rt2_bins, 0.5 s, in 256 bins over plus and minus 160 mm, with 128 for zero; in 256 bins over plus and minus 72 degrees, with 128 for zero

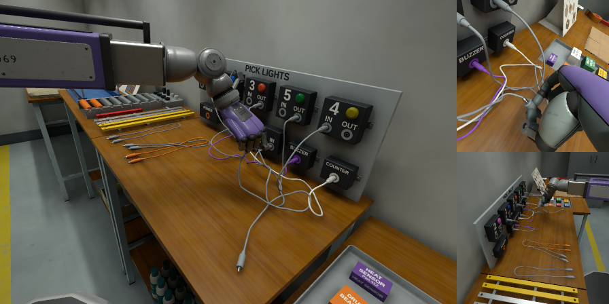R 647 -278 119, 26 13 -96, 11 -99 -10, 0, tips 19 37 105, 19 57 103, 7 32 70, -8 29 63, -17 31 56. Base. Camera 232 -633 390, 61 65 -46, 75 -66 6

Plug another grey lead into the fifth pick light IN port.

0 97 151 60 127 123 132 255 128 128 128 128 128 128 128 128 128 128 128 128 128 128 128 128 128 128
